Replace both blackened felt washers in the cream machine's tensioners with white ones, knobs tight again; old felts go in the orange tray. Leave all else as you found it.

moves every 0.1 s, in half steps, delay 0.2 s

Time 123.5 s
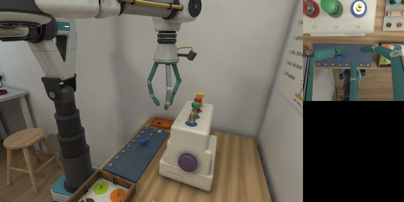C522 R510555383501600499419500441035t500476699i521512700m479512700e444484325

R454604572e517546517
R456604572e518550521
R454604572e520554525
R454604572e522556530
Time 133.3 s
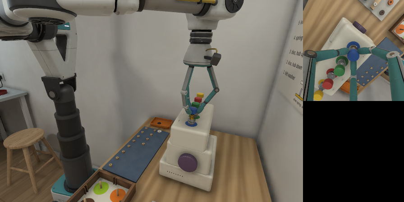C522 R532555369500600500407500536021t500482698i514509699m485508699e451481332

R499498503500630500500
R499498503500630500500
R499498503500630500500
R499498503500630500500
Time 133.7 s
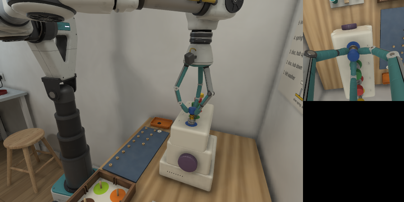C522 R532555369500600500461500592021t500483698i514509699m485508699e451480333

R499498503498628501500
R499498503498628501500
R499498503498622501500
R499498503500586500500
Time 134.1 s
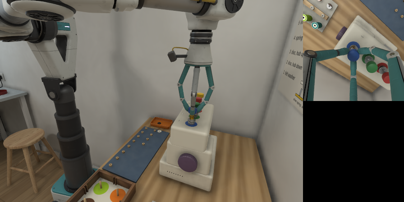C522 R532555370500600500529500596021t500483698i514509699m485508699e451479333

R499498503500544500500
hold
hold
hold
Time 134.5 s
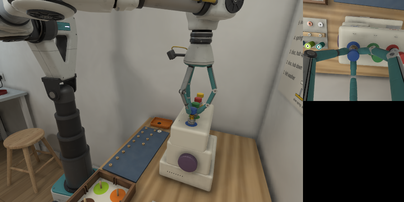C522 R532555370500600500576500565021t500482698i514509699m485508699e451479333

Rt500508498i487495496m514492495
R499498503500492500500t500503500i496498499m505497499
R499498503500454500500t500499500i501500500m499500500
R499500503500410500500i501501500m499501500
R498500501500378500500t500499500i501501500m499501500
R497498503500368500500t500498500i502501500m499502500
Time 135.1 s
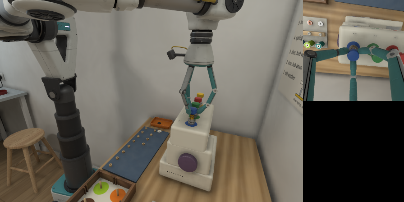C522 R532555370500600500574500567023t500481699i515509699m485508700e451479333

R497496503500364500500
R497496503500364500500t500500499e500502500
R499498503500364500500t500501500i502501500m498501500
R499498503500364500500t500499501
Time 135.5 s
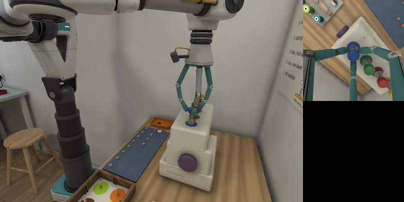C522 R532555370499600500502500600028t500479699i517511699m483510700e451480333

R497498503500364500500
R497498503500364500500
R499498503500364500500t500499500
R499496503502364499500
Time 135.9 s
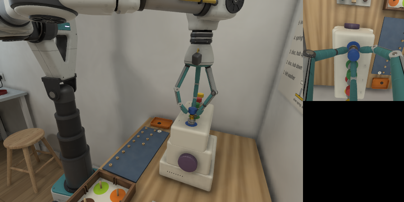C522 R532555370499600500427500568031t500478699i519512699m481511700e451481333

R499496503502364499500
R496498501499364498500e499502498
R497498503499364498500
R497498503500364500500
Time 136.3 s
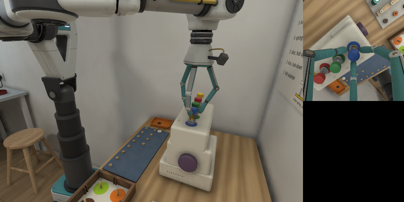C522 R532555370500600500400500492032t500477700i519512699m481511700e451482333

R497498503500364500500
R499498503500364500500
R499496503500364500500
R499496503500364500500
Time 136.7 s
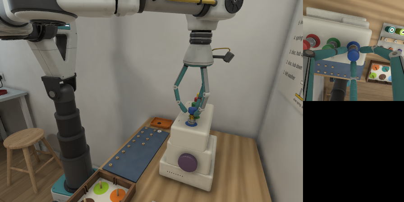C522 R532555369500600500431500427032t500477700i519512699m481511700e451482332

R499496503500364500500
R499498503500364500500
R499498503500364500500e499498498
R497498503500364500500t500503500i498498500m503498500
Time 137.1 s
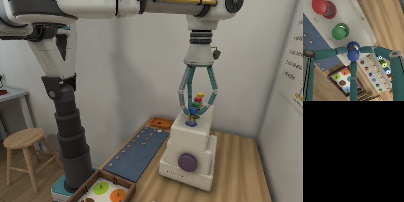C522 R532555369500600500518500402032t500477700i519512699m481511700e451483332

R497496503500364500500t500505500i496497500m505497500
R497496503500370500500t500505500
R499498503500410500500t500505500i496498500m504498500
R499498503500462500500t500504498i494496498m507497497
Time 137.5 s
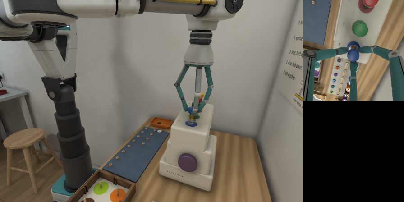C522 R532555369500600500585500447027t500480699i517510699m483509700e451482332

R499498503500532500500t500508497i489492496m512494495
R499498503500588500500t500509497i489491495m513494495
R497496503500622500500i490492496m511493496
R498496505500634500500i489494496
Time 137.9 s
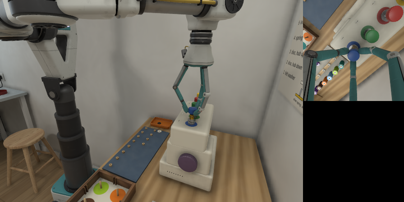C522 R532555369500600500597500477022t500482699i515510699m485508699e451483332

R498496505500636500500
R499496504500636500500m510492496
R499496504500636500500e500494500
R499496504500636500500
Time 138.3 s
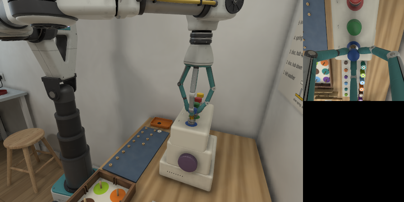C522 R532555369500600500553500415022t500483699i515509699m486509699e451483332

R499496503499636498500
R499498503498636501500t500509497i488492495m512490495
R499496503498636501500t500511496i486491494m514489494
R499496503500636500500t500512496i485490494m515488494
